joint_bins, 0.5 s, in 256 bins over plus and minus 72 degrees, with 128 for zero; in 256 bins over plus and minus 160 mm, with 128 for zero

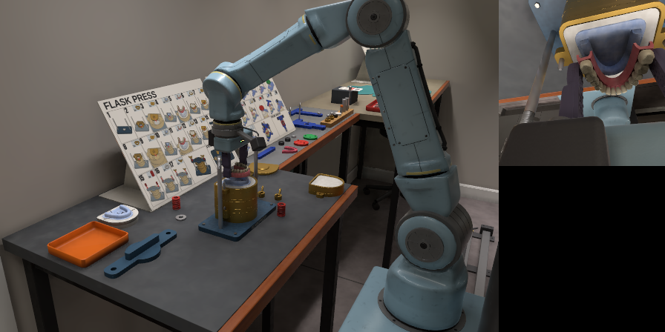R joints 7 16 14 106 -24 69 -10, 499 35 132, -1 0 -100, 0 -100 0, 59. Torso joints 423. Camera 4 786 483, 47 -81 -35, -86 -51 0

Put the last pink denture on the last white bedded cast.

128 129 128 129 128 126 129 176 128
